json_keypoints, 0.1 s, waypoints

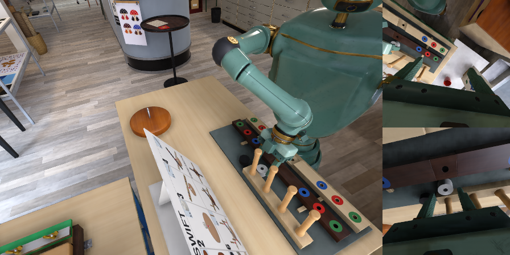R 482 37 48, 33 -10 -94, 29 96 0, 53. L 421 326 278, 0 0 -100, 0 100 0, 110. Base. Camera 918 186 625, -48 -55 -69, -72 69 -5
{"right": {"points": [442.3, 49.3, 161.1, 471.4, 2.6, 48.4, 492.4, 72.2, 48.4]}, "left": {"points": [420.7, 326.2, 397.6, 420.6, 391.1, 277.5, 420.7, 261.1, 277.6]}, "base": [0.0, 0.0, 0.000]}

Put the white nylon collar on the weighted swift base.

{"right": {"points": [442.8, 50.2, 151.9, 471.3, 3.0, 39.2, 492.8, 72.5, 39.0]}, "left": {"points": [420.3, 326.0, 397.8, 420.2, 390.9, 277.8, 420.4, 260.9, 277.8]}, "base": [0.0, -0.2, 0.000]}
